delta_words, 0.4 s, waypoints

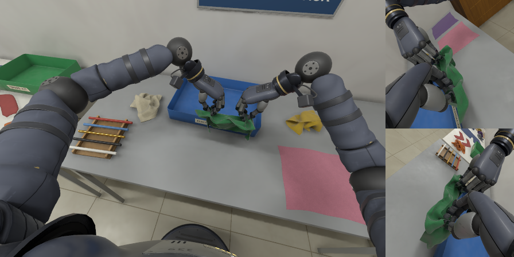R 191 406 366, 0 100 0, -97 0 25, 0, tips 15 44 122, 22 57 125, 4 56 124, -13 53 121, -28 55 109. L 61 406 394, 0 100 0, -98 0 22, 0, tips 15 -44 121, 21 -57 124, 4 -57 124, -12 -55 121, -27 -57 109. Base. Head 10 52. Camera 642, 0 79 61, 100 0 0

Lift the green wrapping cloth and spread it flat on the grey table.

R right 0t502512495i499492497m500499500r500501500l500500500 L right 0t502492497i500506498m500501499r500500500l500500500 B500500500 E500500
